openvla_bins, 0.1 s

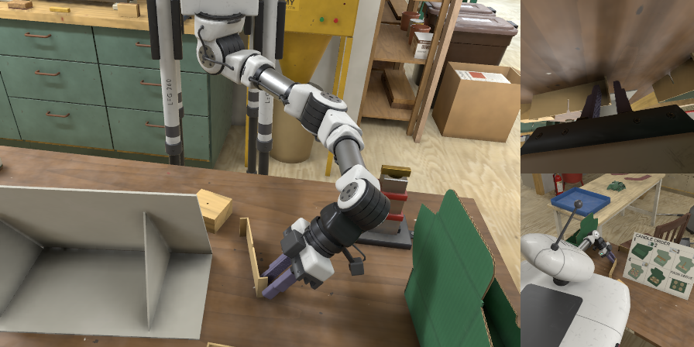R 16 197 739, -67 66 33, 15 56 -82, 24. Base. Camera 609, 5 -83 -56

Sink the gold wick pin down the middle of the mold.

130 125 126 128 128 128 55 128 128 128
